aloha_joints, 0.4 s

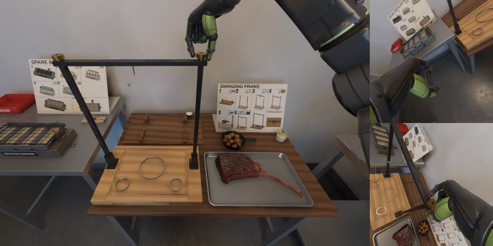R joints 109 18 -65 67 87 -89 12, 554 -42 1302, 1 -1 -100, 77 63 0, 19, tips 9 22 124, 22 69 125, 7 44 70, -10 42 61, -21 41 56. L joints 90 138 -89 114 104 -57 -23, 180 579 1024, -2 -1 -100, -100 -9 2, 42, tips 15 -18 124, 24 -75 125, 7 -76 125, -10 -40 66, -22 -39 60. Torso joints 458. Base. Head 0 41. Camera 106 2 1436, 76 0 -65, 0 -100 0
[1.569, 2.407, -1.551, 1.982, 1.821, -1.000, -0.398, 0.44, 0.015, -0.018, 0.124, 0.024, -0.075, 0.125, 0.007, -0.076, 0.125, -0.010, -0.040, 0.066, -0.022, -0.039, 0.060, 1.908, 0.320, -1.129, 1.167, 1.513, -1.560, 0.210, 0.20, 0.009, 0.022, 0.124, 0.022, 0.069, 0.125, 0.007, 0.044, 0.070, -0.010, 0.042, 0.061, -0.021, 0.041, 0.056, 0.458, 0.000, 0.000, 0.000, -0.001, 0.708]

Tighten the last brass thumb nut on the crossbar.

[1.570, 2.406, -1.551, 1.982, 1.821, -1.001, -0.399, 0.44, 0.015, -0.018, 0.124, 0.024, -0.075, 0.125, 0.006, -0.076, 0.125, -0.010, -0.040, 0.066, -0.021, -0.039, 0.059, 1.909, 0.319, -1.130, 1.167, 1.513, -1.560, 0.211, 0.00, 0.003, 0.038, 0.124, 0.029, 0.054, 0.124, 0.006, 0.044, 0.069, -0.010, 0.042, 0.061, -0.022, 0.041, 0.056, 0.458, 0.000, 0.000, 0.000, -0.002, 0.708]
